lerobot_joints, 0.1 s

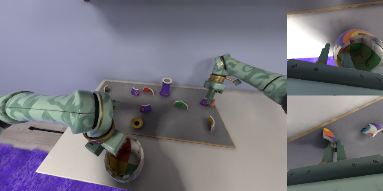R joints 91 50 -83 61 -131 128 77, 536 -414 37, -32 13 -94, -87 35 35, 11. L joints 92 27 -80 137 134 -129 -58, 324 88 94, 1 4 -100, -55 -84 -4, 30. Torso joints 236. Base. Camera 192 -9 459, 71 -8 -70, -11 -99 0
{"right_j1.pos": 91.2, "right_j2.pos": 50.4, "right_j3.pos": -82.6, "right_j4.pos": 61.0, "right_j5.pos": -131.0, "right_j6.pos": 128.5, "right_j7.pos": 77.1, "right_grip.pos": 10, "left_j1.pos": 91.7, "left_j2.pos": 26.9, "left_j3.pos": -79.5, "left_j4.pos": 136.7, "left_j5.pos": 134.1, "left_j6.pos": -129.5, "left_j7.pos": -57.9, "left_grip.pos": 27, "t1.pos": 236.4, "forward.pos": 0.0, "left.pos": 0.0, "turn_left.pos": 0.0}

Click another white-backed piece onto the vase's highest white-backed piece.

{"right_j1.pos": 92.7, "right_j2.pos": 50.7, "right_j3.pos": -83.2, "right_j4.pos": 61.4, "right_j5.pos": -131.1, "right_j6.pos": 130.0, "right_j7.pos": 76.5, "right_grip.pos": 0, "left_j1.pos": 94.1, "left_j2.pos": 26.8, "left_j3.pos": -79.0, "left_j4.pos": 136.8, "left_j5.pos": 136.5, "left_j6.pos": -128.9, "left_j7.pos": -57.6, "left_grip.pos": 27, "t1.pos": 236.5, "forward.pos": 0.0, "left.pos": -0.1, "turn_left.pos": 0.0}
